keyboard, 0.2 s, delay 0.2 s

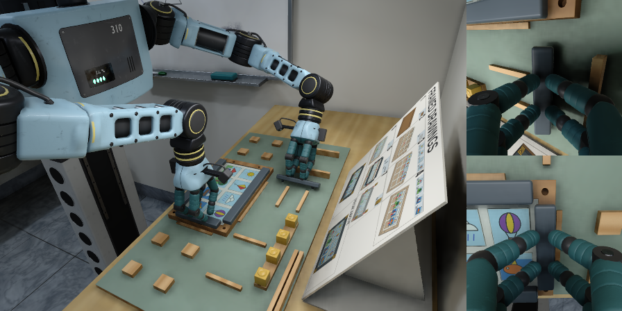R -112 442 525, 0 100 -1, -47 -1 -88, 8, tips 19 -12 131, 19 12 131, -19 12 131, -19 -11 131. L 128 456 667, -29 83 -48, 41 56 72, 4, tips 19 8 132, 19 -12 132, -19 -12 132, -19 9 131. Base. Camera 492, -4 50 86, 100 9 0

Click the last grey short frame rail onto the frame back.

R> d14 r11 s20 z4 L> r4 x4 thumb 0 -7 -3 index 0 11 -5 middle 0 11 -5 ring 0 -11 -5
